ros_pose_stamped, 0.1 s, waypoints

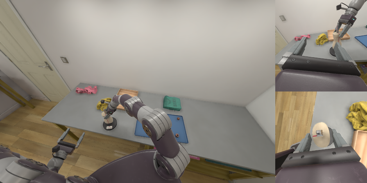R 555 100 191, 11 56 -82, 98 -20 0, 70. L 413 302 266, 90 -43 -7, -43 -83 -35, 94. Base. Head -18 43. Camera 22 -23 921, 69 -23 -69, -31 -95 0
right_pose: {position: {x: 0.5549, y: 0.0995, z: 0.1907}, orientation: {x: -0.740, y: -0.604, z: -0.230, w: 0.188}}
right_gripper: {position: 0.0699}
left_pose: {position: {x: 0.4126, y: 0.3020, z: 0.2663}, orientation: {x: 0.673, y: -0.288, z: 0.681, w: 0.029}}
left_gripper: {position: 0.0940}
base: {forward: 0.0000, left: 0.0000, turn_left: 0.000}
head: {pan: -0.318, tilt: 0.759}

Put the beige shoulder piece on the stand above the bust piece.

right_pose: {position: {x: 0.5424, y: 0.0615, z: 0.2107}, orientation: {x: -0.740, y: -0.603, z: -0.230, w: 0.188}}
left_pose: {position: {x: 0.4117, y: 0.3014, z: 0.2671}, orientation: {x: 0.672, y: -0.288, z: 0.681, w: 0.028}}
base: {forward: 0.0005, left: 0.0002, turn_left: -0.001}
